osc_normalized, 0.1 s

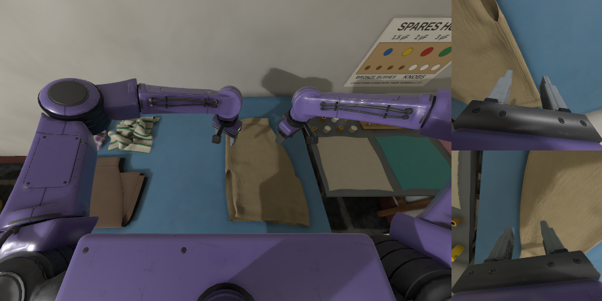R 490 -237 890, 10 -1 -100, -54 84 -6, 52. L 490 -2 891, 8 3 -100, 55 83 7, 54. Base. Head 0 60. Camera 117 0 1436, 50 0 -87, 0 -100 0

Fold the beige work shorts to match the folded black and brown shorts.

[-0.056, -0.032, 0.008, 0.005, 0.011, -0.096, -0.11, -0.056, 0.003, 0.007, -0.010, 0.013, 0.096, -0.20, 0.000, 0.000, 0.000, 0.000, 0.000]
